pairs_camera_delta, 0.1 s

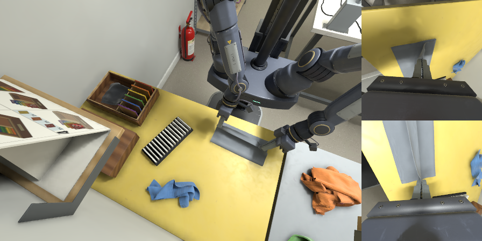R 187 17 800, -14 72 68, -48 55 -69, 2. L 373 118 748, -50 49 72, -47 54 -69, 2. Base. Camera 801, -4 -42 -91

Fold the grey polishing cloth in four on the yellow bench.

R: position x=+5 y=-5 z=+13 rotation rx=-1.9 ry=-0.3 rz=+0.8 grip=-2 | L: position x=+6 y=-4 z=+13 rotation rx=-1.6 ry=-0.2 rz=+0.7 grip=+2 | base forward=+0 left=+0 turn_left=+0.0
